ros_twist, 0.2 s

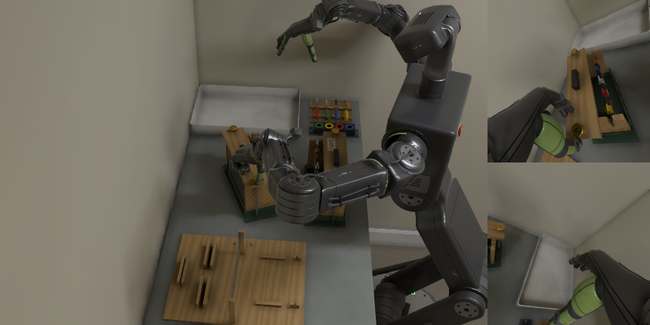R 469 -247 330, 0 0 -100, 100 1 0, 96, tips 15 -12 123, 21 106 124, 4 106 125, -13 107 122, -28 104 102. L 447 179 176, 0 0 -100, -88 48 0, 46, tips 14 -14 124, 23 -75 126, 6 -75 125, -10 -40 66, -21 -39 59. Base. Camera -61 1376 1390, 30 -68 -67, -92 -40 -1

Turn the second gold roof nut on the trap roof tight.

right_twist: {linear: {x: 0.001, y: 0.004, z: 0.000}, angular: {x: 0.00, y: 0.00, z: 0.00}}
right_gripper: {position: 0.096}
right_thumb: {thumb_x: 0.000, thumb_y: 0.000, thumb_z: 0.000}
right_index: {index_x: 0.000, index_y: 0.000, index_z: 0.000}
right_middle: {middle_x: 0.000, middle_y: 0.000, middle_z: 0.000}
right_ring: {ring_x: 0.000, ring_y: 0.000, ring_z: 0.000}
right_little: {little_x: 0.000, little_y: 0.000, little_z: 0.000}
left_twist: {linear: {x: 0.047, y: -0.007, z: -0.002}, angular: {x: 0.00, y: 0.00, z: 0.00}}
left_gripper: {position: 0.030}
left_thumb: {thumb_x: 0.005, thumb_y: -0.013, thumb_z: -0.001}
left_index: {index_x: 0.000, index_y: 0.000, index_z: 0.000}
left_middle: {middle_x: 0.000, middle_y: 0.000, middle_z: 0.000}
left_ring: {ring_x: 0.000, ring_y: 0.000, ring_z: 0.000}
left_little: {little_x: 0.000, little_y: 0.000, little_z: 0.000}
cmd_vel: {linear: {x: 0.000, y: 0.000}, angular: {z: 0.00}}
